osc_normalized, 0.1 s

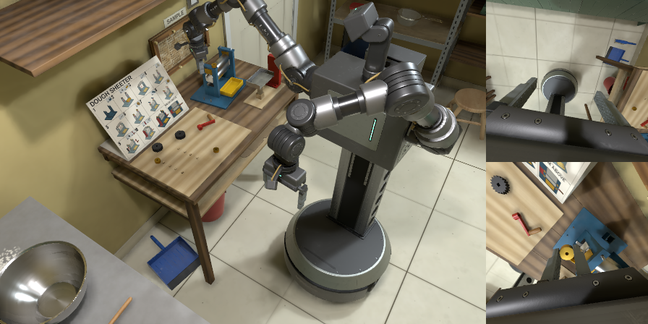R 111 -792 212, 0 0 -100, -44 -90 0, 24. L 528 7 329, 0 0 -100, 0 -100 0, 110. Base. Camera 1096 407 1213, -49 -48 -73, -66 75 -5

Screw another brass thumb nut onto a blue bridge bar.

[-0.092, -0.069, 0.061, -0.005, -0.001, 0.174, 0.99, 0.000, 0.000, 0.000, 0.000, 0.000, 0.000, -1.00, 0.000, 0.000, 0.000]
